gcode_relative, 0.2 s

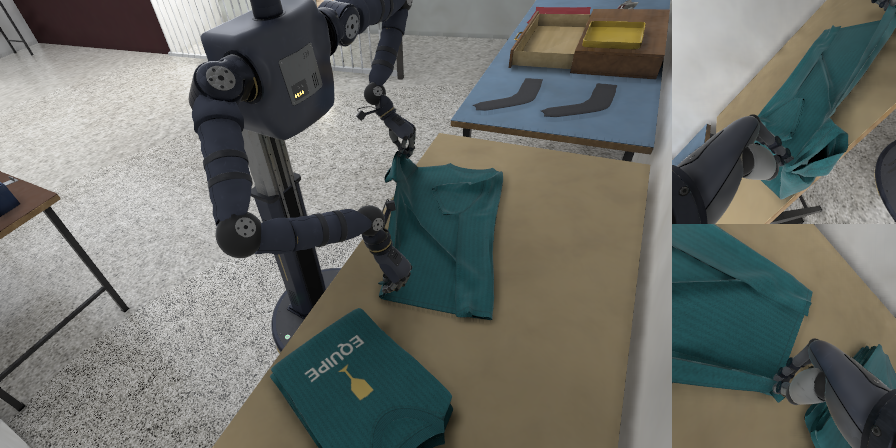R 425 -137 63, -34 -4 -94, 93 13 -35, 0, tips 16 38 126, 22 52 126, 8 51 126, -12 47 122, -28 49 109. L 203 315 133, 2 0 -100, -100 9 -2, 0, tips 6 -52 119, 20 -40 122, 4 -60 131, -11 -42 119, -28 -49 109. Base. Camera 859 -744 942, -53 54 -66, 79 59 -15

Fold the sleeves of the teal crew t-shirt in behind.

T1 G91 G1 X2.3 Y1.7 Z1.8 A-0.3 B1.7 C0.4 S0.0
T2 G91 G1 X17.0 Y6.1 Z9.1 A0.4 B4.9 C0.8 S0.3
